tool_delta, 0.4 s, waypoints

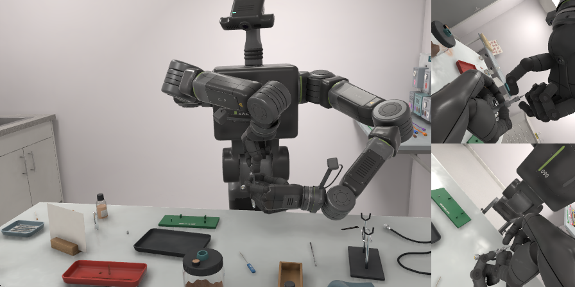R 79 305 934, 1 100 8, -13 -8 99, 7, tips 18 31 107, 18 62 108, 7 44 74, -10 40 66, -21 39 60. L 70 325 939, -70 -21 68, 70 -2 72, 0, tips 18 -36 106, 19 -55 108, 7 -45 62, -11 -43 55, -23 -42 51. Base. Camera 502, -1 24 97, 100 4 0

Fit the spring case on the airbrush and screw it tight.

R498501500500499513493t500505500i501491500m500500500r500500500l500500500 L500501500500500500500t502481489i505521482m500500499r500500500l501500499 B500500500
